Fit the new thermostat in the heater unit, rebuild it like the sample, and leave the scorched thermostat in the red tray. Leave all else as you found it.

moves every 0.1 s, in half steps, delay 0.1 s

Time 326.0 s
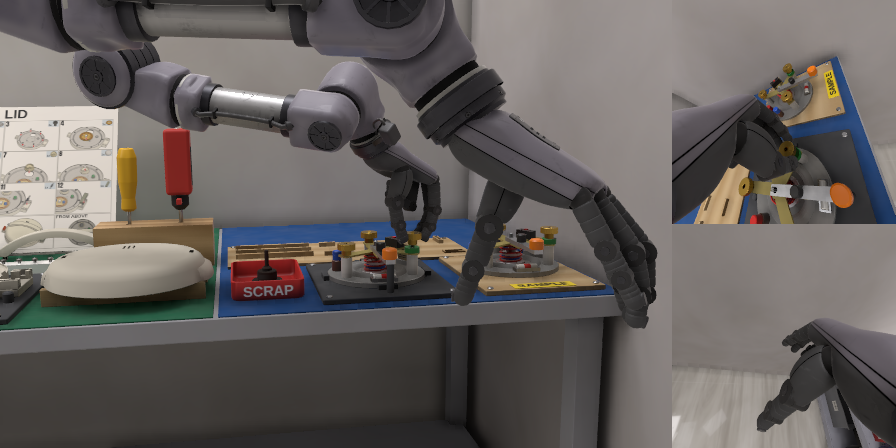C510 R541537375500600500595500470096t515488623i526605624m505606625r484606622l460602603e436475374 L530548498500600500407500463019t516471624i522437626m505439625r488457555l472460551e426487498

L498500503500606500500
L498500503497604500500t499489497i499508497m500508497
L498500503497598500500
L498502503499596502500
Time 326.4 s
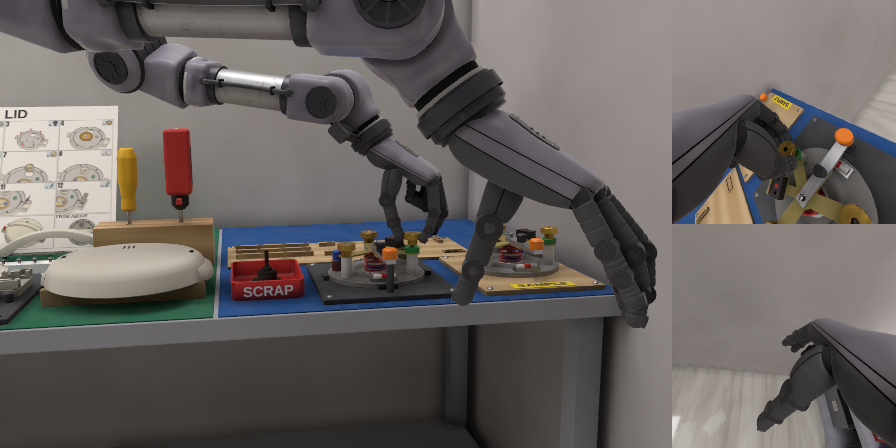C510 R541537375500600500595500470096t515488623i526605624m505606625r484606622l460602603e436475375 L530548498500600501408500539019t515471624i522437625m505438625r488457555l472460551e429480515

L498502503499596502500
L498500503499600502500
L498500503499606502500
L500500503499608504500
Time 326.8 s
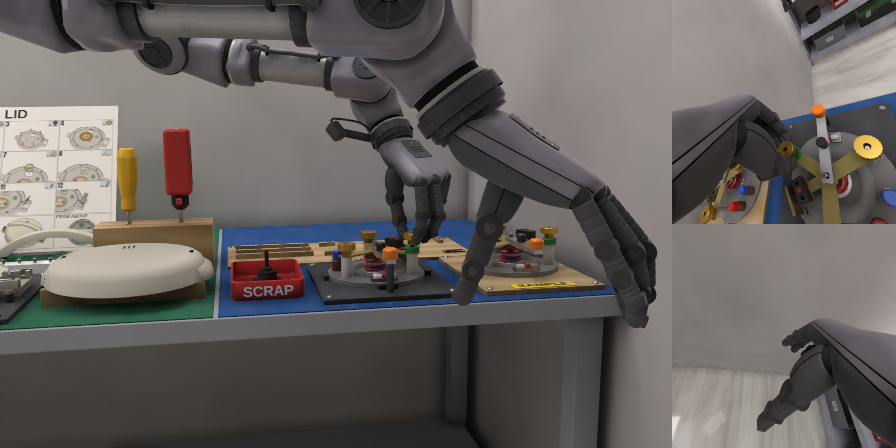C510 R541537375500600500595500470096t515488623i526605624m505606625r484606622l460602603e436475375 L529548498501600501460499591019t515471624i522437625m505438625r488457555l472460551e445474518

L500500503499606504500
L500500503500604503500
L499500502500604503500
L497498500500582503500
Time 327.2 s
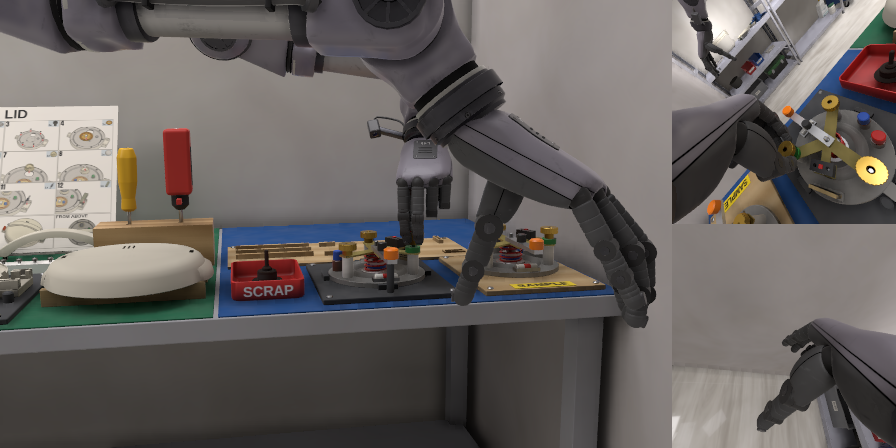C510 R541537375500600500595500470096t515488623i526605624m505606625r484606622l460602603e436475375 L530548498501600500535499594018t515471624i522437625m505439625r488457555l472460551e470469502

L498498499500540503500
L498498499500510503500
hold
Li500505499
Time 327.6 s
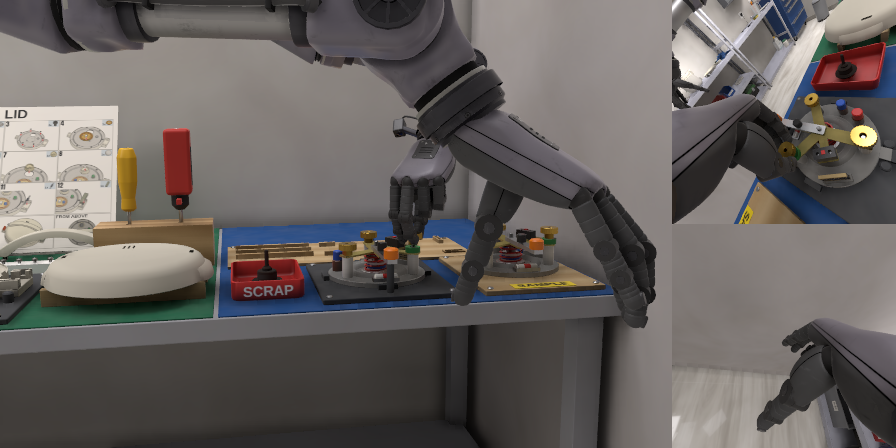C510 R541537375500600500595500470096t515488623i526605624m505606625r484606622l460602603e436475375 L529548498501600500552500586019t514472624i522438625m505439625r488457555l472460551e476465497

Lt500494499i500503500m500503499
Lt500499500i500500499m500499500
L498500499500492500500t500501500i500499500
L498500499500482500500m500499500
L499502502500458500500i500499500m500499500
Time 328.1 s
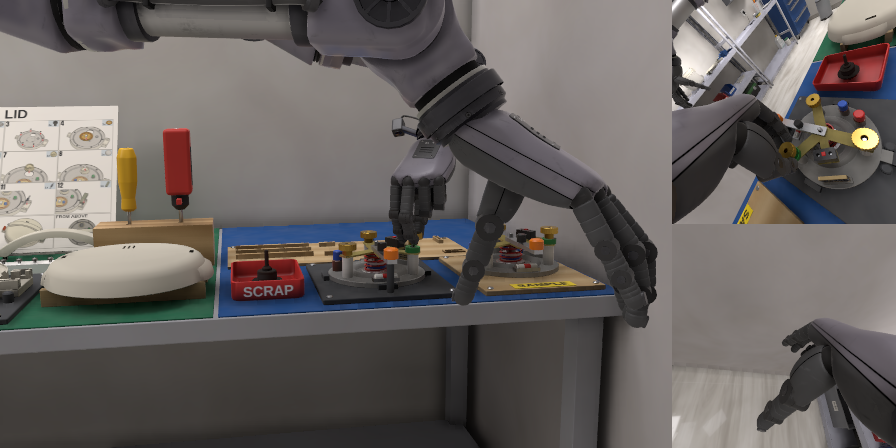C510 R541537375500600500595500470096t515488623i526605624m505606625r484606622l460602603e436475375 L529548498500600500546500589023t514475625i522437625m505438625r488457555l472460551e474467499

L500502503500426500500t500500499i500498500m500499500
L499502502500406500500t500503500i500496500m500497500
L497500500498398499500t500503500m500497500
L500498500498396499500t500501500m500498499
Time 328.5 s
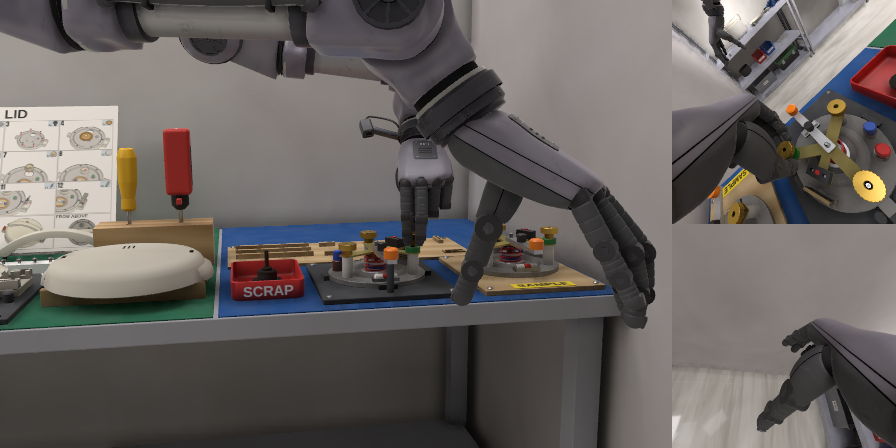C510 R541537375500600500595500470096t515488623i526605624m505606625r484606622l460602603e436475374 L529548498499600501485498599028t514477624i522433625m505434625r488457555l472460551e454473513

L498498499497396498500m500498500r500501502l500501501
L501500498498398496500l500501502
L500500500500398497500m500499500r500501503l500501502
L500498500500402497500t501499500m500499500r500501504l500501503
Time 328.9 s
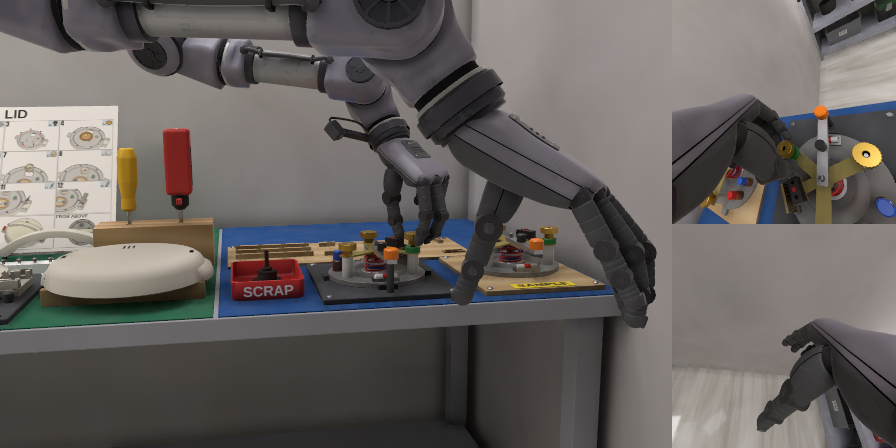C510 R540537375500600500595500470096t515488623i526605624m505606625r484606622l460602603e436475374 L529548498499600501421499561029t514476624i522433625m505432625r488458557l473461553e434477519

L501498498500402497500l500501503
L501500498500402497500r500501503l500501503
L501500498501400498500
L500502500503398500500r500501502
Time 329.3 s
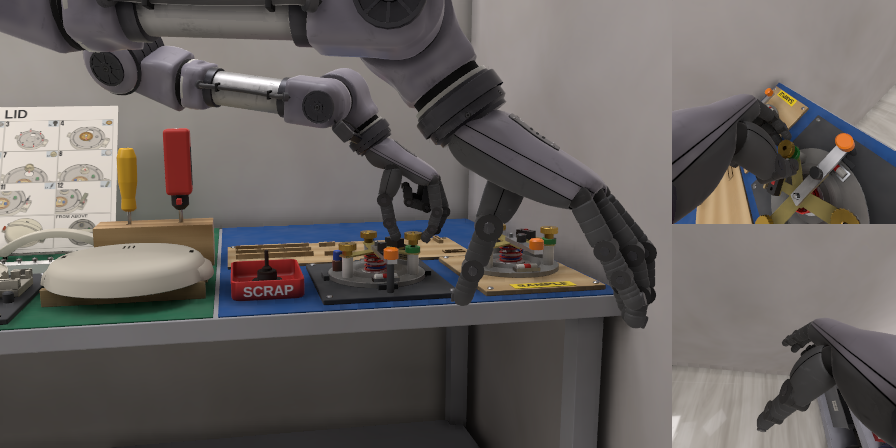C510 R540537375500600500595500470096t515488623i526605624m505606625r484606622l460602603e436475375 L529548498499600499400499491028t515476624i522432625m505432625r489459561l473462556e426485506

L500502500503398500500l500500501
L500500500503398500500i500499500r500500501
L502500501503398500500i500500499
L503500500503396500500i500501500
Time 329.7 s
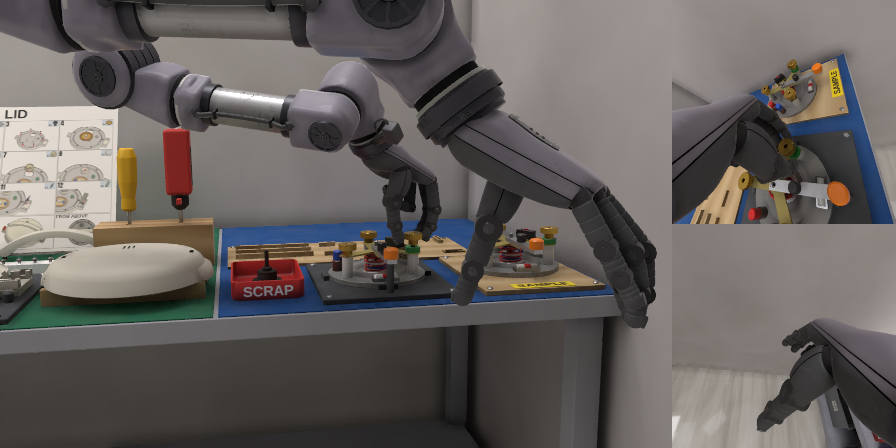C510 R540537375500600500595500470096t515488623i526605624m505606625r484606622l460602603e436475375 L529548498500600499434499425029t515475624i522431625m505432625r489460563l473462557e432489489

L501500498503396500500
L501498498502398501500r500500501
L500498500502398501500
L502498501502398501500
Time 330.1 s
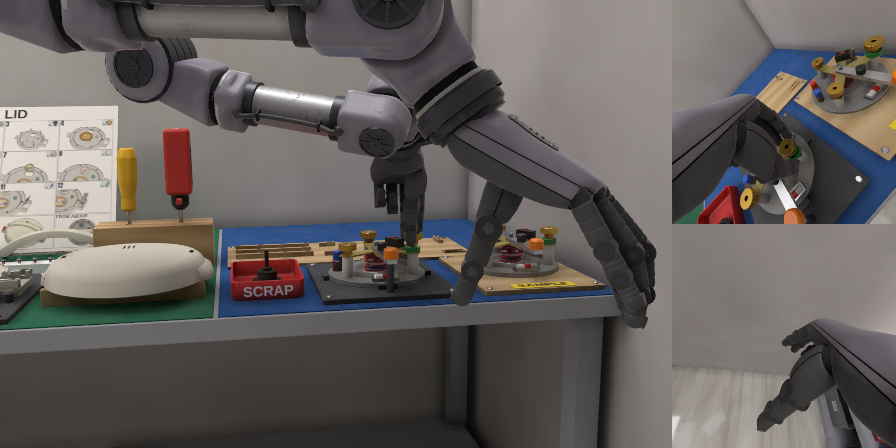C510 R541537375500600500595500470096t515488623i526605624m505606625r484606622l460602603e436475375 L529548498501600499504499400028t515475624i522432625m505432625r489460564l473462557e449486477

L500498500500396503500
L502498501500396503500t500499500r500500501l500500501
L502498501500396503500i500499500r500500502l500500502
L500496500500412503500
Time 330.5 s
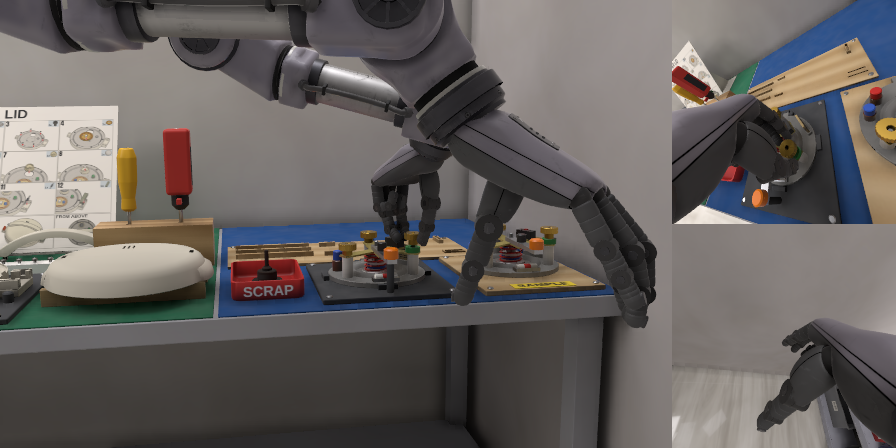C510 R541537375500600500595500470096t515488623i526605624m505606625r484606622l460602603e436475375 L529548498501600500572499431028t515475624i522432625m505432625r489460565l473462558e471474474

L500496500500450503500
hold
hold
hold
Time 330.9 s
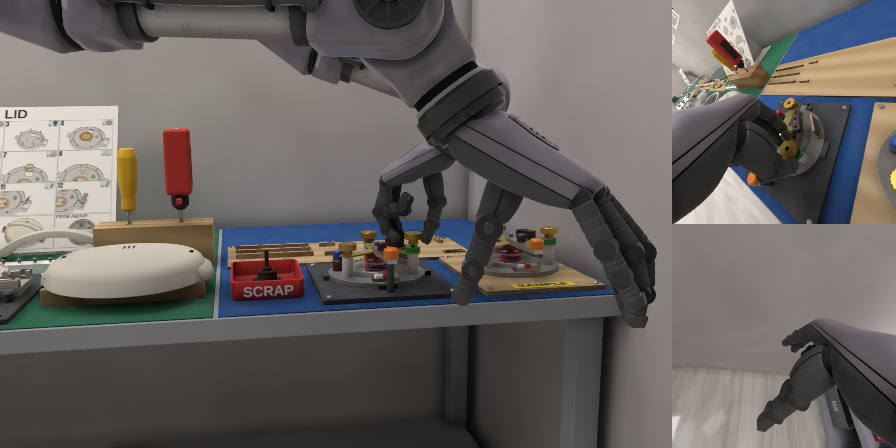C510 R540537375500600500595500470096t515488623i526605624m505606625r484606622l460602603e436475375 L529548498500600500586500448028t515475624i522431625m505432625r489460566l473462559e477469473

hold
Li500501500m500501500
L500500500500502500500t500496500i500505500m500505500
hold
Lt500498500i499505500m500505500
L500500500500502500500t500501500i499506500m500505500
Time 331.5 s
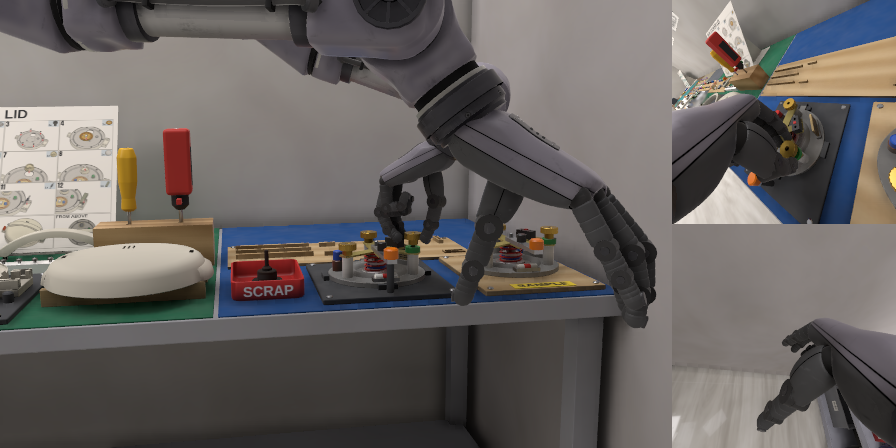C510 R541537375500600500595500470096t515488623i526605624m505606625r484606622l460602603e436475375 L529548498500600500585500448022t515473625i522435626m505436625r489460566l473462559e477469473

L500500500500504500500i500501500m500505500
L500500500500510500500m500505500
L501500498500524500500t500495499i500504499m500501499
L500502500500554500500t501491498i499507498m500503498r500500499l500500499
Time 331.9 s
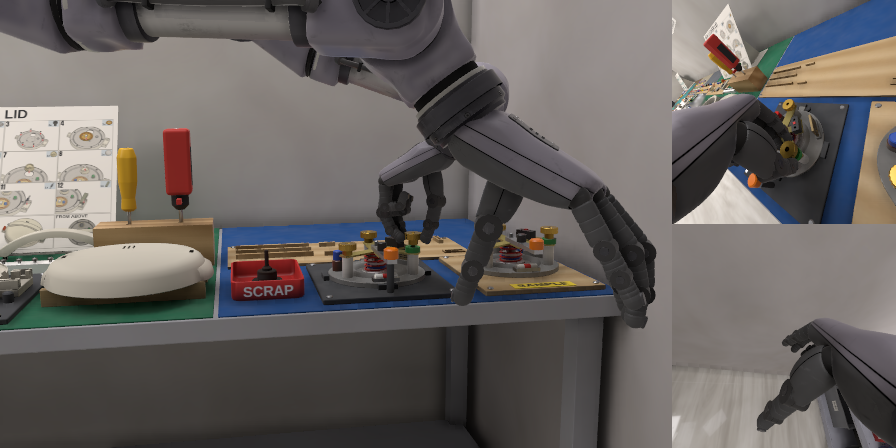C510 R540537375500600500595500470096t515488623i526605624m505606625r484606622l460602603e436475375 L529548498500600500582500443021t515475625i522436626m505440626r489460566l473462559e475471473

L500502500498584499500t501489497i499509498m500504497r500500497l500500497
L500500500498598499500t501490498m500505498
L501500498501604498500t500490498r500500497l500500498
L500500497501604498500t500488497i499510497m500505498r500500497l500500498
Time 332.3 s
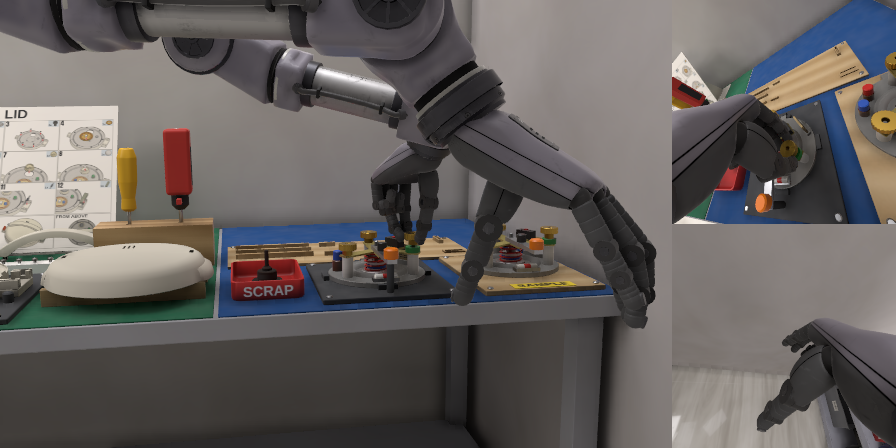C510 R540537375500600500595500470096t515488623i526605624m505606625r484606622l460602603e436475374 L529548499500600499532500405018t515472624i522437626m505440625r489460563l473462557e455484476

L500500497501602498500l500500498
L500502500500602500500r500500497l500500498
L501500498498604499500l500499498
L500500497498600499500r500499497l500499498
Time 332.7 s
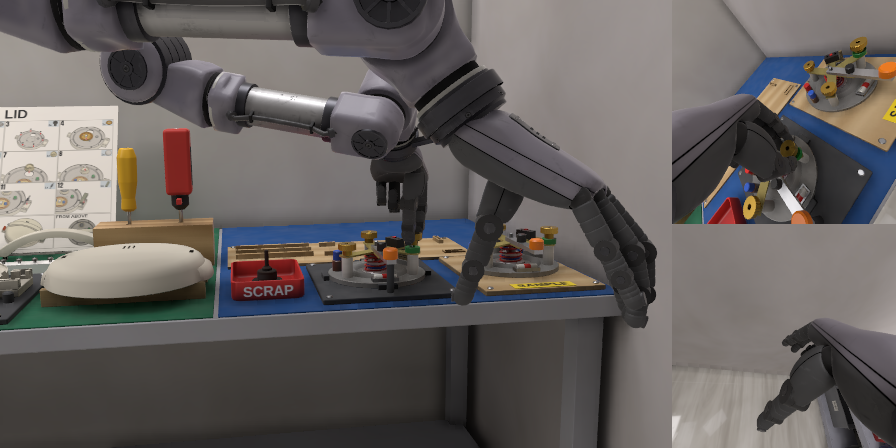C510 R540537375500600500595500470096t515488623i526605624m505606625r484606622l460602603e436475374 L529548499499600500457500410018t515472624i522437626m505440625r489460559l473462554e436489484

L500502497498602499500
L500502497498604499500t501489497r500499498l500499498
L498500499498602499500
L498500499497604500500
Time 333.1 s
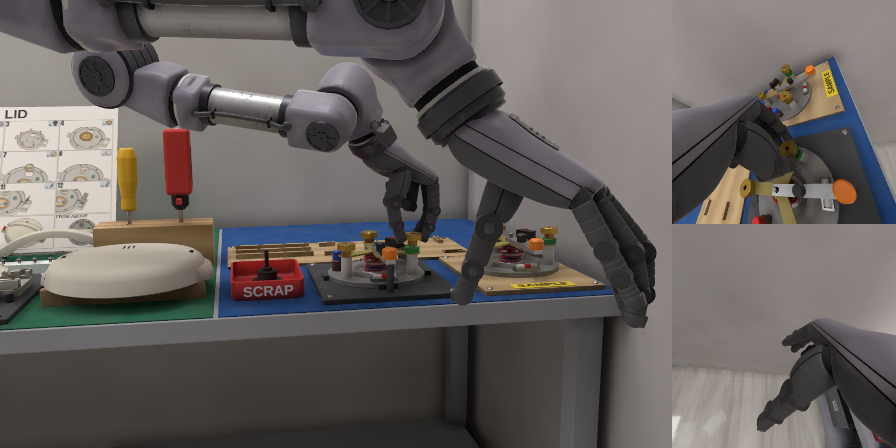C510 R541537375500600500595500470096t515488623i526605624m505606625r484606622l460602603e436475375 L530548498500600501406500465018t515471624i522437626m505440625r488458557l472461552e426487500

L498502499497602500500i499511496r500499499l500499499
L498502499497598500500
L496502499498596503500
L496502499498596503500
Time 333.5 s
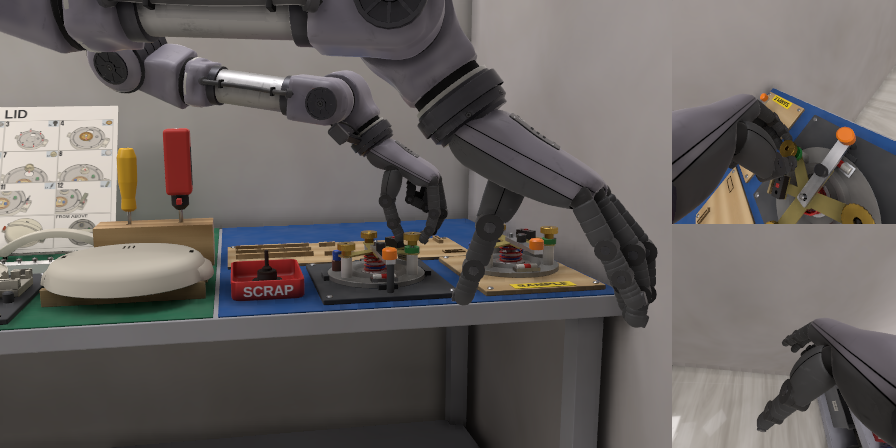C510 R541537375500600500595500470096t515488623i526605624m505606625r484606622l460602603e436475375 L530548498501600501408500539018t514471624i522437626m505440625r488457556l472460551e431479516

L496502499498598503500
L494502501498598503500
L496502502498602503500
L495500504498600503500
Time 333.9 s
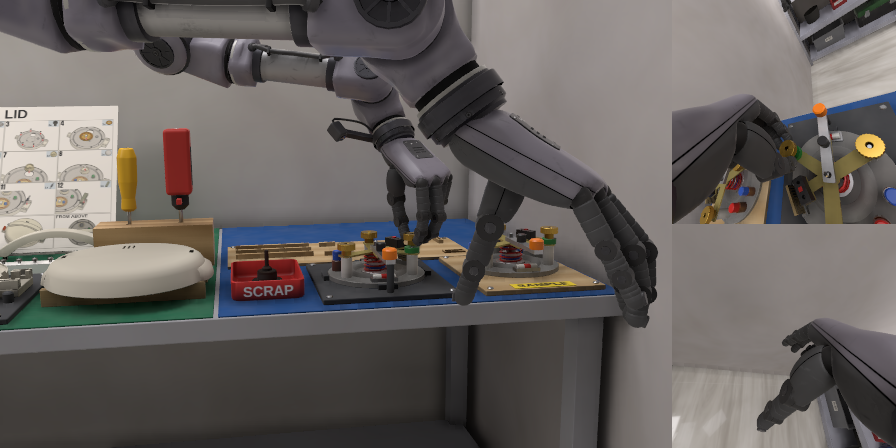C510 R541537375500600500595500470096t515488623i526605624m505606625r484606622l460602603e436475375 L530548498501600501458499591018t514471624i522437626m505440625r488457556l472460551e448474517

L495500504500602503500
L496502502500602503500t503490498i499510498
L498502503502598504500t503491498i499509498m500505498
L496500502500570503500
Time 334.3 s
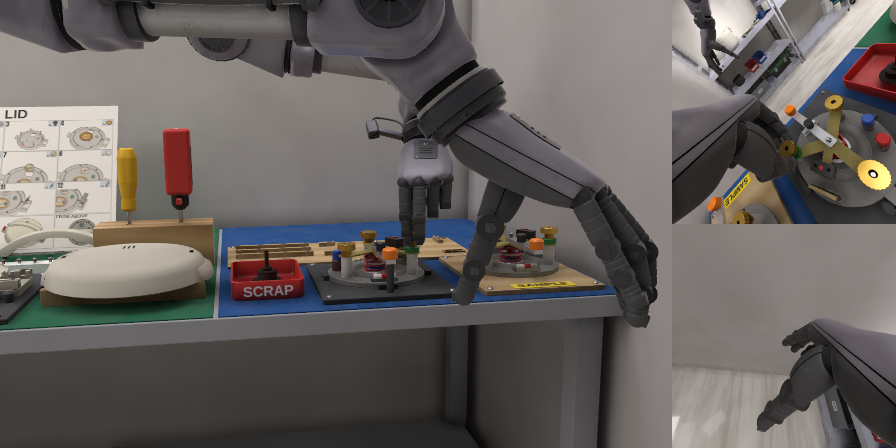C510 R541537374500600500595500470096t515488623i526605624m505606625r484606622l460602603e436475375 L530548498501600500532500595018t515472624i522437626m505440625r488457556l472460551e473467500

L494500501502530501500i499511497
Lt501491498i499509497m500503499
Lt502489497i499509497
hold
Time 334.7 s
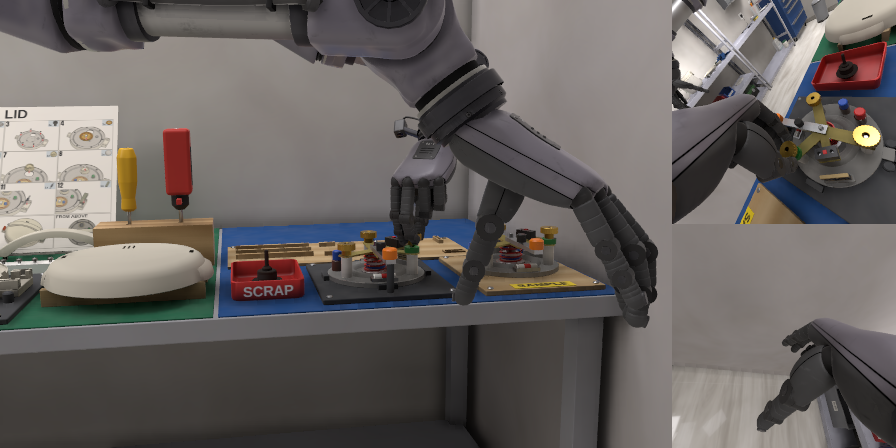C510 R541537374500600500595500470096t515488623i526605624m505606625r484606622l460602603e436475375 L530548498501600500552500585019t514473624i522438626m505441625r488457556l472460551e477465496

Lt501495499i500504499m500502499
L498500503502496501500t500501500i500500501m500500499
L498500503502490501500i500499500m500499500
L499502504500478500500m500499500
L501502506500450500500t501500500i500499499m500499500
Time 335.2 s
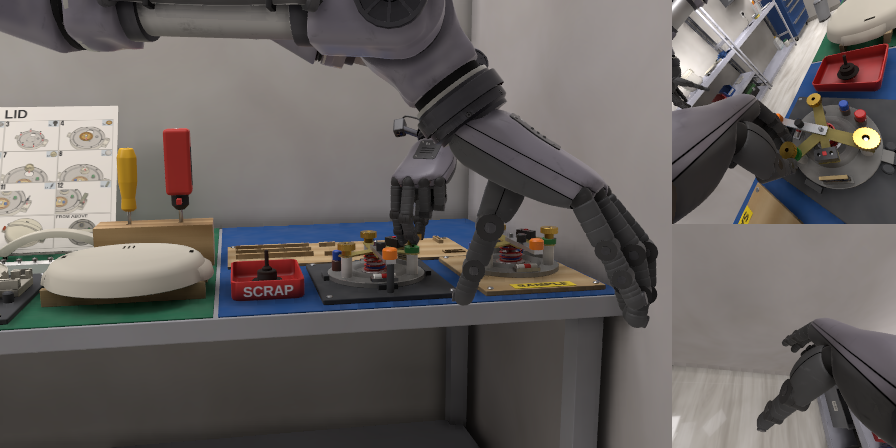C510 R541537374500600500595500470096t515488623i526605624m505606625r484606622l460602603e436475375 L529548498500600500548500588022t514475624i522437626m505439625r488457556l472460551e474466498

L502502504501418498500t501502500i500498500m500499500
L499500502500400497500t500504500i500495500m500497500
L498498499497398498500t500502500m500498499
L501498498497396498500i500498500
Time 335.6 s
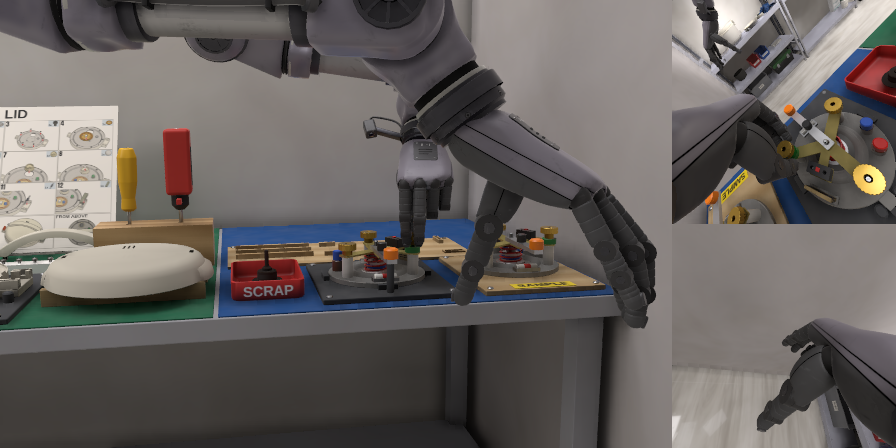C510 R540537375500600500595500470096t515488623i526605624m505606625r484606622l460602603e436475374 L529548499499600502491498600028t515477624i522433626m505434626r488457556l472460551e453473514

L501498496497394498500t500499500
L499496494497396498500m500502499
L501496496498400496500t500499500
L501496496498400496500m500503499
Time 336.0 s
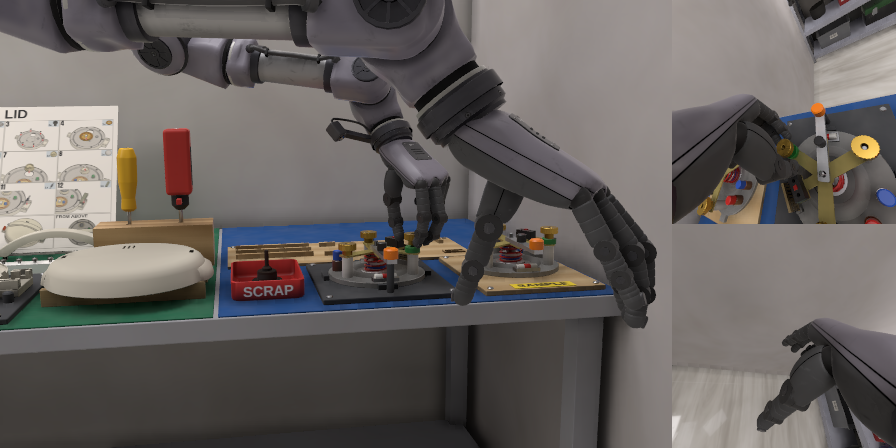C510 R541537375500600500595500470096t515488623i526605624m505606625r484606622l460602603e436475374 L529548499498600501424498565029t515476624i522432626m505433625r488457556l472460551e434478518

L499496494498402496500
L499496494498398496500
L501498496500398497500i500501500m500503500
L501498496500396497500
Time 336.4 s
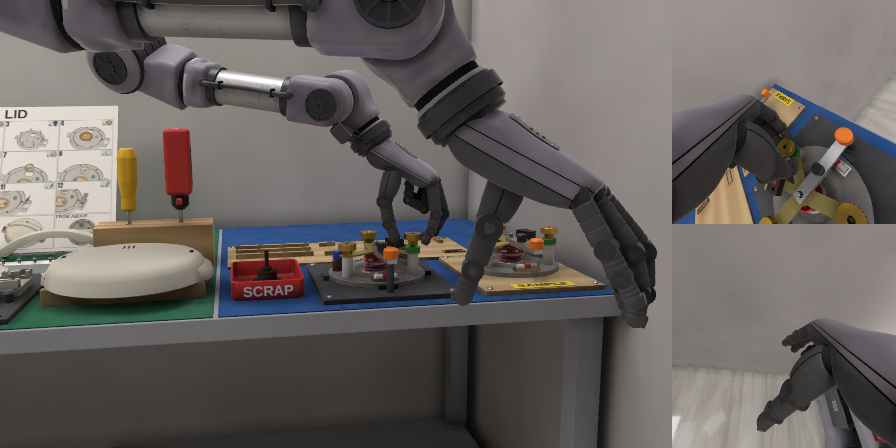C510 R541537375500600500595500470096t515488623i526605624m505606625r484606622l460602603e436475375 L529548499498600500400498497028t515476624i522432626m505434625r488457556l472460551e426485505

L501496496501398496500
L501498496500398497500
L501498496500398497500
L502498497501396498500
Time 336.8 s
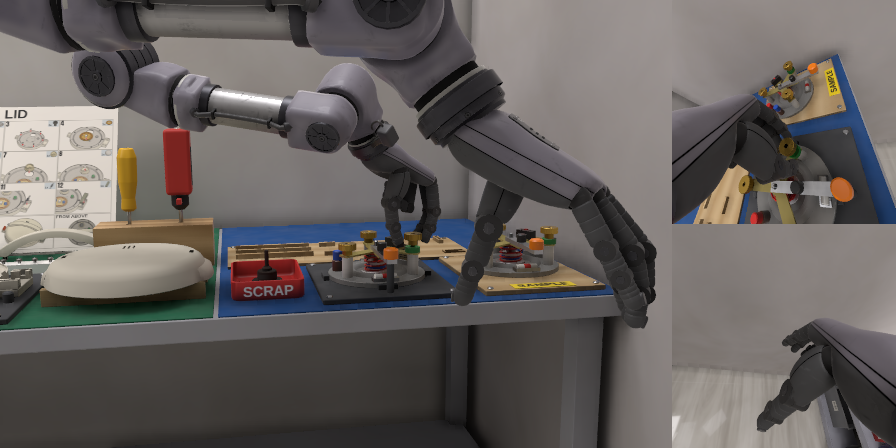C510 R540537375500600500595500470096t515488623i526605624m505606625r484606622l460602603e436475375 L529548499499600499429499429027t515476624i522432626m505436625r488457556l472460551e432489488

L502498497501396498500i500501499
L504496495501394498500m500499500
L502498497500396500500
L504498498498398499500
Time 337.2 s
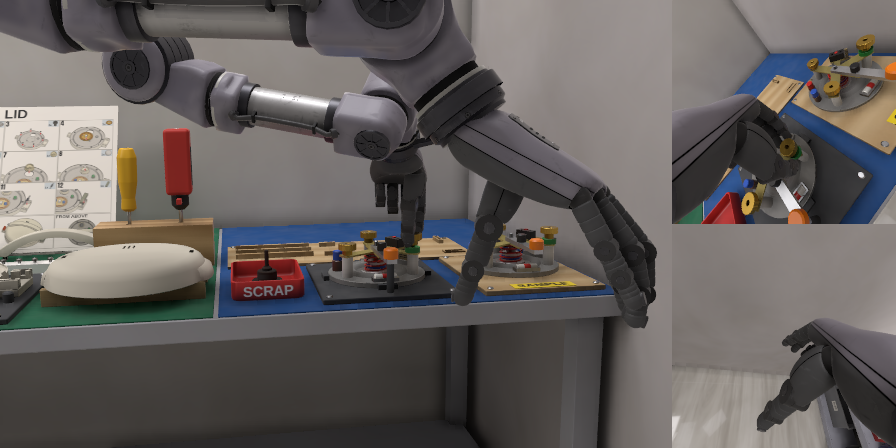C510 R541537375500600500595500470096t515488623i526605624m505606625r484606622l460602603e436475375 L529548498500600500498500400027t515476624i522433625m505436625r488457556l472460551e451485476

L503498500501396498500i500500501
L503498500500396500500
L503498500498396499500t500499500i500498500m500497500r500502504l500502503
L502498501500418500500i500499499m500496500r500501505l500501504
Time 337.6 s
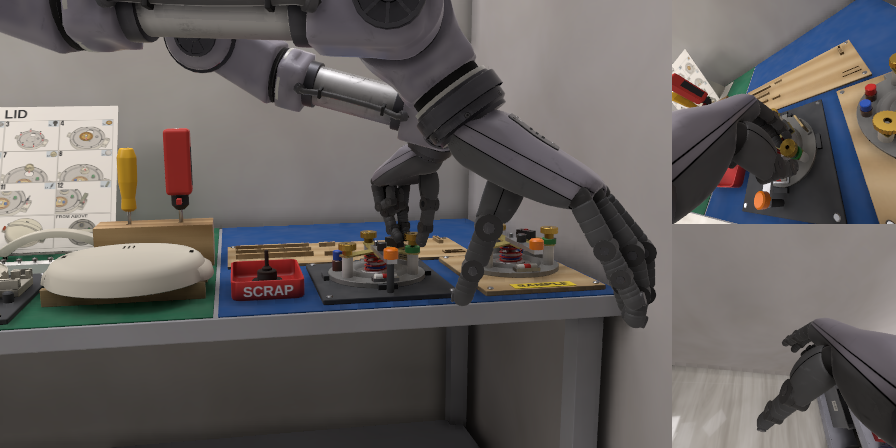C510 R541537375500600500595500470096t515488623i526605624m505606625r484606622l460602603e436475375 L529548498500600500568500426027t515476624i522432626m505435625r488457556l472460551e472473473

L500498500500458500500r500501505l500501505
Lr500501506l500501505
Lr500501505l500501504
Ll500501503
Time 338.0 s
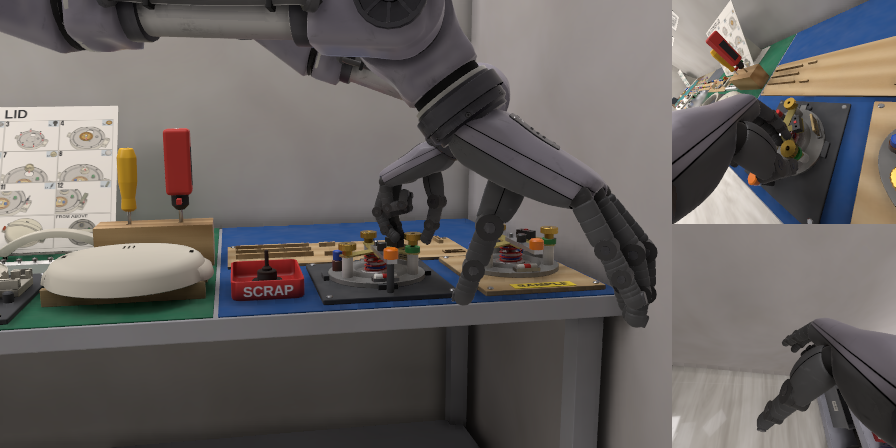C510 R540537375500600500595500470096t515488623i526605624m505606625r484606622l460602603e436475375 L529548498500600500585500448029t515475624i522431625m505432625r489460563l473462557e477469473

Lr500500502
Lt500498500i500501500m500501500
Lt500495500i500504500m500504500
hold
Lt500498500i500504500m500504500
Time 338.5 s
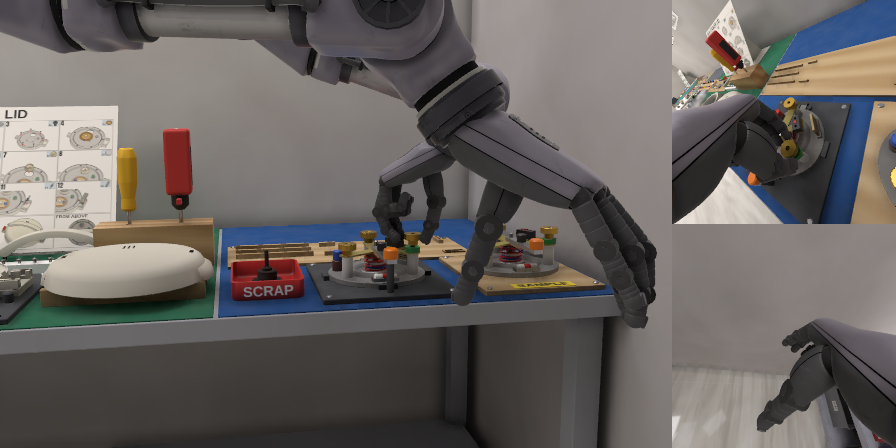C510 R541537375500600500595500470096t515488623i526605624m505606625r484606622l460602603e436475375 L529548498500600500585500448024t515473624i522434625m505434625r489460566l473462559e477469474

L500500500500502500500t500501500i500504500m500504500
Li500499500m500504500
L500500500500504500500i500499500m500504501
L500500500500510500500m500504501
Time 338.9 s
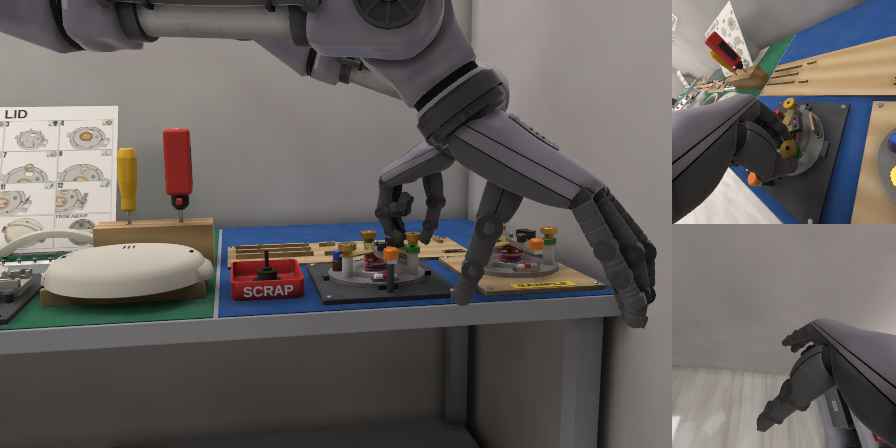C510 R540537375500600500595500470096t515488623i526605624m505606625r484606622l460602603e436475375 L529548498500600500585500447022t515474625i522435625m505439625r489460566l473462559e477469474

L500502500500524500500t501497500i500502500m500500499
L500502500500554500500t501492498i500504499m500502498r500500498l500500499
L500502500500584500500r500500497l500500497
L500500500501598498500i500505499m500503499r500500497
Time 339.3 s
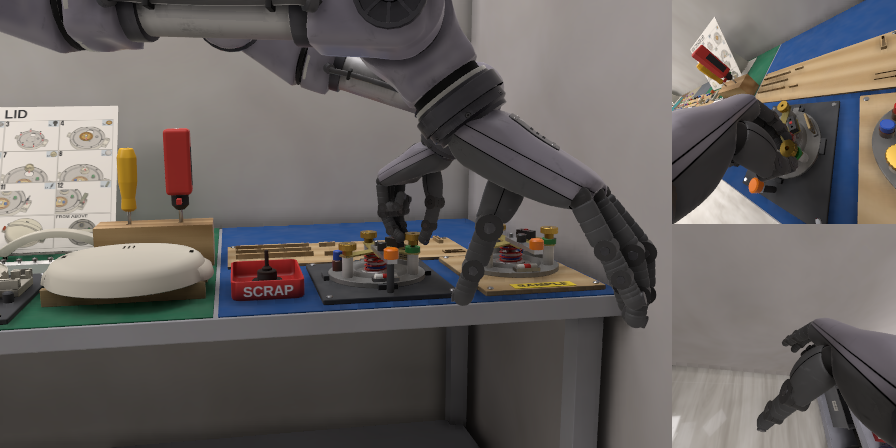C510 R541537375500600500595500470096t515488623i526605624m505606625r484606622l460602603e436475375 L529548498500600500565500424019t515471624i522435625m505439625r489460565l473462559e466478474

L500500500501602498500t500493498m500504498r500500497l500500498
L500500500500602500500t500491498i499506498r500500497l500500498
L501500498500600500500t500490498i499507498m500505498r500500497l500500498
L501500498501604498500t500489497i499508498r500500497l500500498
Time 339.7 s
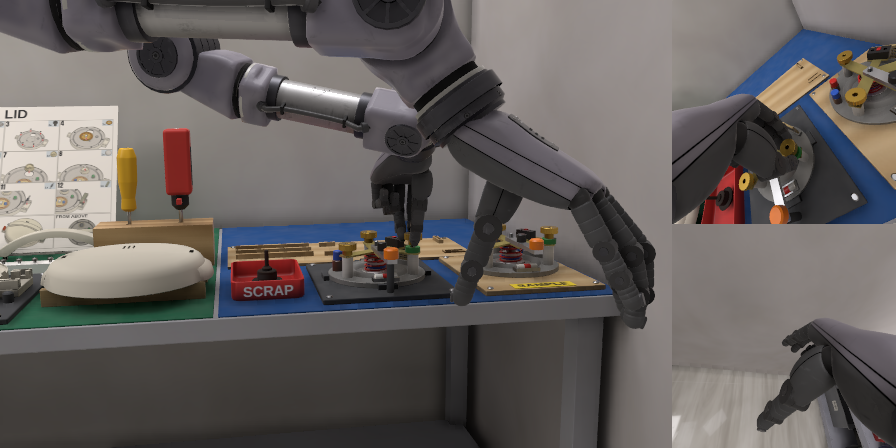C510 R540537375500600500595500470096t515488623i526605624m505606625r484606622l460602603e436475374 L529548498499600500495500400018t515471624i522435625m505439625r489460561l473462555e445487479

L500500500500604497500t500491498i499507498r500499497l500499498
L500500500498602499500t500490497r500499497l500499498
L501500498500602500500i499508498m500506498l500499498
L500500497500602500500r500499499
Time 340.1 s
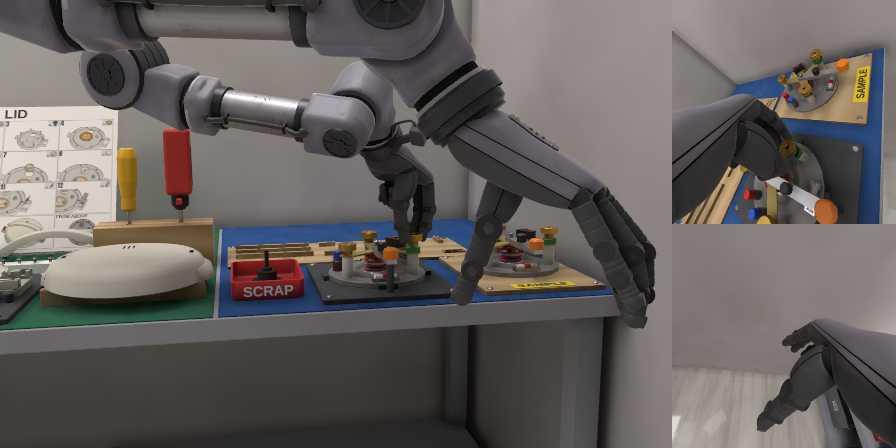C510 R540537375500600500595500470096t515488623i526605624m505606625r484606622l460602603e436475374 L529548498500600500426500432018t515470624i522435625m505439625r488459557l473461553e429489492

L500500497497602500500r500499499l500499499
L500500497497600500500
L501500498497602500500
L500502497499600502500
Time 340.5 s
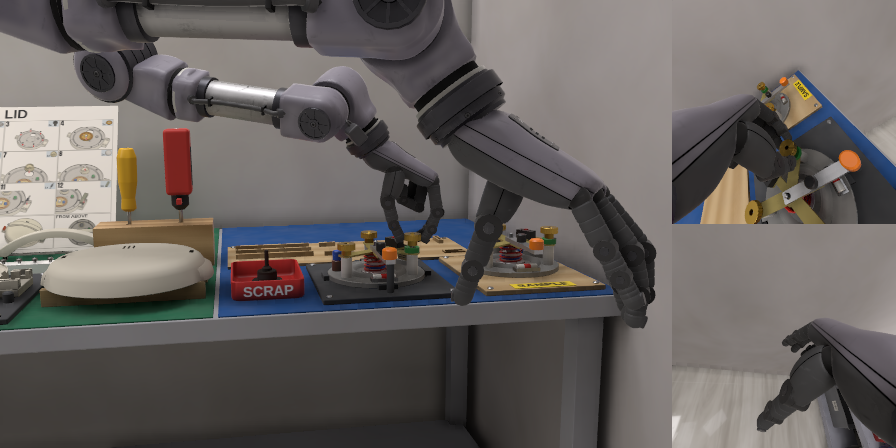C510 R541537375500600500595500470096t515488623i526605624m505606625r484606622l460602603e436475375 L529548498500600501400500503018t514470624i522435625m505439625r488458556l472460551e426483509

L498502499499598502500
L497500498499598502500
L497502498499596502500t503489497r500499500l500499499
L496502499499600502500
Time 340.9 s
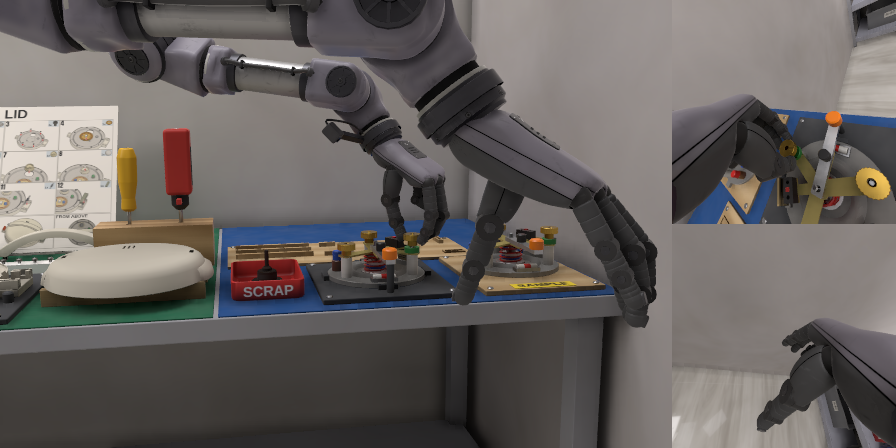C510 R541537375500600500595500470096t515488623i526605624m505606625r484606622l460602603e436475375 L530548498500600501428499569018t514471624i522435625m505439625r488458556l472460551e439476519

L496500499499600502500
L496502499499604502500
L496502499500602503500
L496502502502600504500t501491498i499506498m500505498
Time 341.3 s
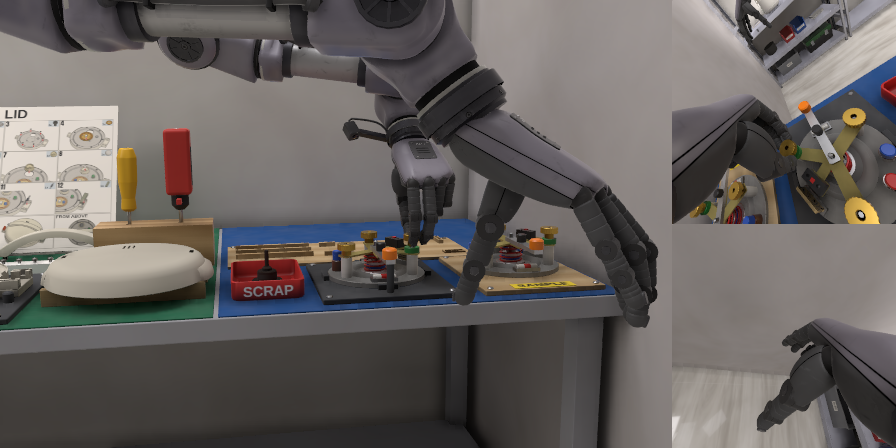C510 R541537375500600500595500470096t515488623i526605624m505606625r484606622l460602603e436475375 L530548498501600500495500600018t515471624i522435625m505440625r488457556l472459550e460472510

L496502502502598504500t501493499i500505499m500503499
L496500499500570503500
L496500499500532503500
hold
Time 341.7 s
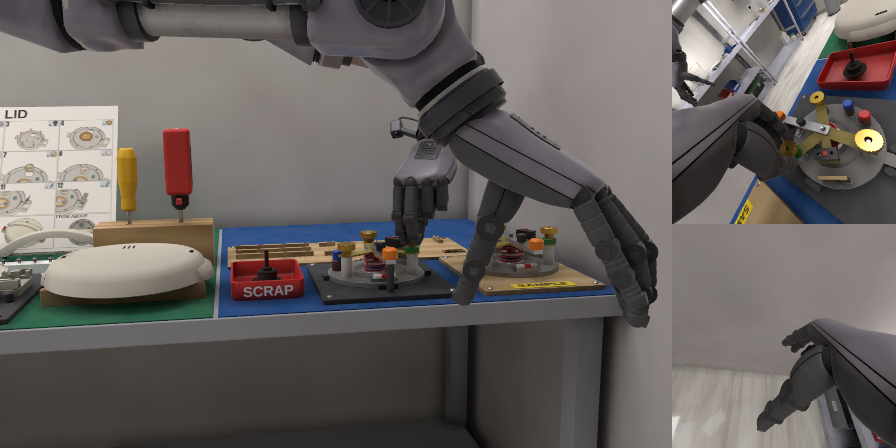C510 R541537374500600500595500470096t515488623i526605624m505606625r484606622l460602603e436475375 L530548498500600499551501586019t515472624i522436625m505440625r488457556l472459550e478464496

L496502502t501490497i500505498
Lt501489497m500504498
hold
Lt501495499i500502500m500502499
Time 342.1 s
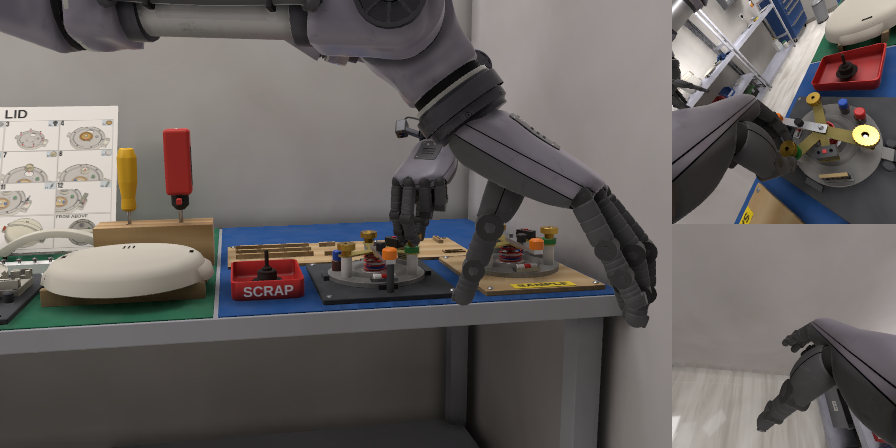C510 R541537375500600500595500470096t515488623i526605624m505606625r484606622l460602603e436475375 L530548498500600500552500585019t514472624i522436625m505440625r488457556l472459550e479464495

L496500502500496500500t501500500i500500501m500499500
L496500502500490500500t500501500i500499500
L496502502500478500500i500499500m500499500
L500504503501450498500t501500500i500498500m500499500
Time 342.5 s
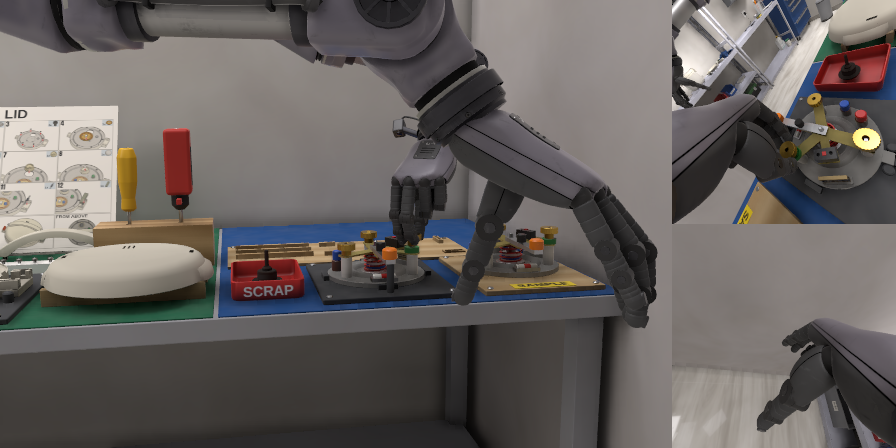C510 R541537375500600500595500470096t515488623i526605624m505606625r484606622l460602603e436475375 L530548498500600500546500589022t514474624i522435625m505438625r488457556l472459550e475466498

L499504504501418498500t501502500i500497500m500498500
L496502502500402500500t501503500i500497500m500496500
L497498500498398499500t500502500
L498498499497394498500
